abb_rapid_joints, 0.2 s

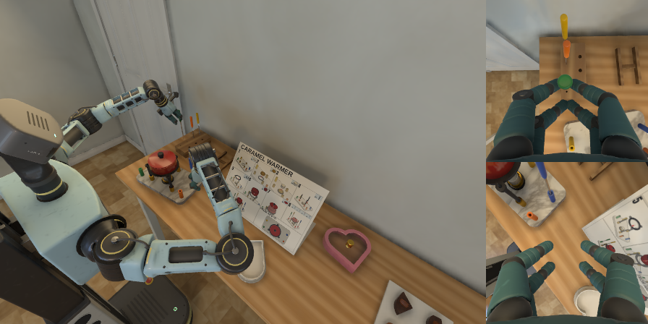R joints 82 55 -66 121 90 -88 102, 444 -140 201, 21 25 -94, 79 -61 1, 38, tips 19 -27 131, 19 27 131, -19 27 131, -19 -27 131. L joints 86 42 -68 71 -109 83 -68, 664 283 212, 43 -3 -90, -7 -100 0, 8, tips 18 11 131, 19 -13 131, -19 -5 130, -19 6 130. Torso joints 704. Base. Camera 49 -607 874, 59 43 -68, 61 -79 4
T_ROB_R: MoveAbsJ [82.0,55.4,-66.3,121.1,89.9,-88.4,102.4], vmax, fine, tool0;
T_ROB_R: g_MoveTo 38.3;
T_ROB_R: Set_thumb [18.5,-27.1,130.8];
T_ROB_R: Set_index [18.6,27.3,130.8];
T_ROB_R: Set_middle [-18.6,27.0,131.0];
T_ROB_R: Set_ring [-18.6,-27.1,130.7];
T_ROB_L: MoveAbsJ [86.2,41.8,-68.5,71.0,-109.2,83.2,-67.8], vmax, fine, tool0;
T_ROB_L: g_MoveTo 7.6;
T_ROB_L: Set_thumb [18.1,10.6,130.7];
T_ROB_L: Set_index [18.6,-13.2,130.9];
T_ROB_L: Set_middle [-18.6,-4.7,130.4];
T_ROB_L: Set_ring [-18.6,6.3,130.2];
Set_torso [704.2];
Set_base [0.0,0.0,0.0];

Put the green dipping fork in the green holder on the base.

T_ROB_R: MoveAbsJ [82.0,55.5,-66.3,121.2,89.9,-88.4,102.4], vmax, fine, tool0;
T_ROB_R: g_MoveTo 38.1;
T_ROB_R: Set_thumb [18.5,-26.8,130.6];
T_ROB_R: Set_index [18.6,27.3,130.9];
T_ROB_R: Set_middle [-18.6,26.9,131.1];
T_ROB_R: Set_ring [-18.6,-27.3,130.4];
T_ROB_L: MoveAbsJ [83.2,54.7,-65.2,89.6,-101.8,84.6,-74.0], vmax, fine, tool0;
T_ROB_L: g_MoveTo 0.0;
T_ROB_L: Set_thumb [18.1,0.8,126.8];
T_ROB_L: Set_index [18.6,2.7,124.2];
T_ROB_L: Set_middle [-18.6,9.8,122.9];
T_ROB_L: Set_ring [-18.6,-7.5,123.2];
Set_base [0.1,-0.3,0.0];
